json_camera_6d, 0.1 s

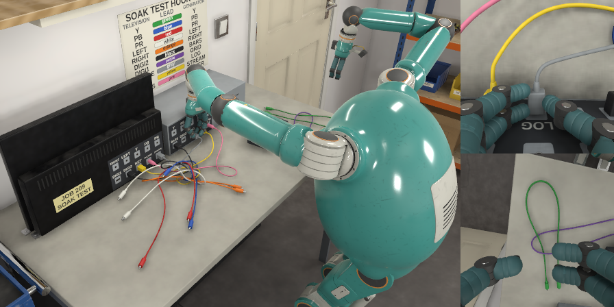R 407 -298 1706, -10 78 61, -42 53 -74, 26, tips 0 -22 130, 12 21 131, -12 21 130. L -129 -75 1649, -5 83 55, -63 40 -66, 11, tips 0 14 144, 12 -15 146, -12 -15 146. Base. Camera 1785, 1 -82 -57
{"right": {"position": [0.407, -0.298, 1.706], "rotation": [0.903, 0.332, -0.274, -0.418, 0.525, -0.741], "gripper": 0.026, "thumb": [0.000, -0.022, 0.130], "index": [0.012, 0.021, 0.131], "middle": [-0.012, 0.021, 0.130]}, "left": {"position": [-0.129, -0.075, 1.649], "rotation": [0.773, 0.383, -0.506, -0.633, 0.401, -0.663], "gripper": 0.011, "thumb": [0.000, 0.014, 0.144], "index": [0.012, -0.015, 0.146], "middle": [-0.012, -0.015, 0.146]}, "base": [0.000, 0.000, 0.000]}

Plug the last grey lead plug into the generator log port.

{"right": {"position": [0.405, -0.298, 1.709], "rotation": [0.903, 0.330, -0.276, -0.418, 0.524, -0.742], "gripper": 0.026, "thumb": [0.000, -0.022, 0.130], "index": [0.012, 0.021, 0.130], "middle": [-0.012, 0.021, 0.130]}, "left": {"position": [-0.138, -0.078, 1.655], "rotation": [0.779, 0.391, -0.491, -0.624, 0.407, -0.666], "gripper": 0.000, "thumb": [0.000, -0.013, 0.129], "index": [0.012, 0.007, 0.136], "middle": [-0.012, 0.007, 0.136]}, "base": [0.000, 0.000, 0.000]}
